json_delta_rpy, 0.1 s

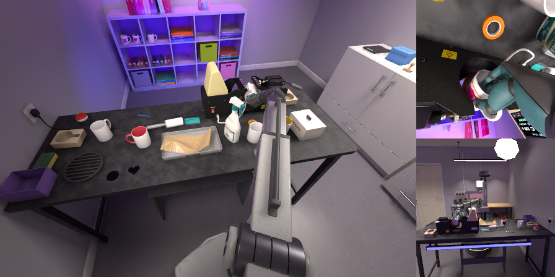R 781 -396 159, 95 -30 -9, 7 48 -88, 30, tips 18 21 124, 24 66 123, 6 66 123, -8 32 79, -18 32 70. Base. Camera 28 144 757, 63 -21 -75, -32 -95 0

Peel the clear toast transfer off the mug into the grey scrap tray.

{"arm": {"position": {"x": -3.1, "y": 0.4, "z": -1.1}, "grip": 0.16, "thumb": {"thumb_x": 0.5, "thumb_y": 1.3, "thumb_z": -1.1}}}
